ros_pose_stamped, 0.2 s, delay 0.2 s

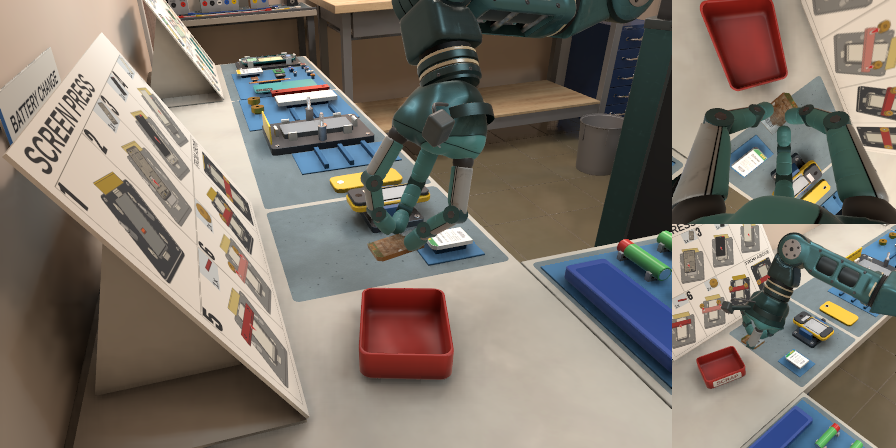R 582 -17 81, 41 -10 -91, 11 -98 15, 20, tips 0 -23 152, 9 5 147, -19 11 152. Camera 911 349 364, -49 -72 -49, -81 59 -5
pose: {position: {x: 0.5823, y: -0.0166, z: 0.0811}, orientation: {x: 0.974, y: 0.072, z: 0.203, w: 0.064}}
gripper: {position: 0.0203}
thumb: {thumb_x: 0.0000, thumb_y: -0.0233, thumb_z: 0.1517}
index: {index_x: 0.0090, index_y: 0.0052, index_z: 0.1474}
middle: {middle_x: -0.0186, middle_y: 0.0108, middle_z: 0.1518}

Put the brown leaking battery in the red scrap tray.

pose: {position: {x: 0.6339, y: 0.0425, z: 0.0801}, orientation: {x: 0.978, y: 0.075, z: 0.192, w: 0.039}}
gripper: {position: 0.0053}
thumb: {thumb_x: 0.0000, thumb_y: -0.0151, thumb_z: 0.1488}
index: {index_x: 0.0081, index_y: 0.0047, index_z: 0.1473}
middle: {middle_x: -0.0080, middle_y: 0.0041, middle_z: 0.1464}
